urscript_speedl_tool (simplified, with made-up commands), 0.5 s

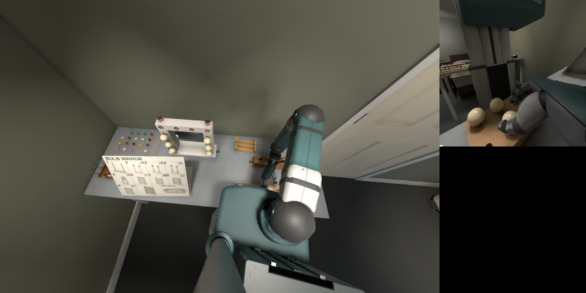R 300 873 192, 27 65 -71, -88 -14 -46, 45, tips 15 16 125, 21 77 126, 4 77 126. Base. Head 12 62. Camera 950, 0 88 47, 100 0 0

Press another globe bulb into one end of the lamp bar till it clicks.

speedl(in_tool([-0.036, -0.006, 0.031, -0.01, 0.01, 0.00]), a=5)
rq_move(135)
set_thumb([0.000, 0.000, 0.000])
set_index([0.000, 0.000, 0.000])
set_middle([0.000, 0.000, 0.000])
set_base([0.000, 0.000, 0.000])
set_head([0.00, 0.00])
